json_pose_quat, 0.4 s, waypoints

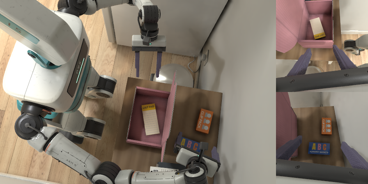R 633 -145 158, 8 53 -85, 98 -17 -1, 128. L 387 92 130, 13 -59 -80, -97 -22 0, 70. Base. Camera 432 -291 1262, -6 25 -97, 97 24 1
{"right": {"position": [0.633, -0.145, 0.158], "rotation": [0.183, -0.738, -0.616, -0.207], "gripper": 0.128}, "left": {"position": [0.387, 0.092, 0.130], "rotation": [0.200, 0.742, -0.590, 0.248], "gripper": 0.070}, "base": [0.000, 0.000, 0.000]}

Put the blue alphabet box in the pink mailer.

{"right": {"position": [0.627, -0.157, 0.056], "rotation": [0.190, -0.711, -0.643, -0.210]}}
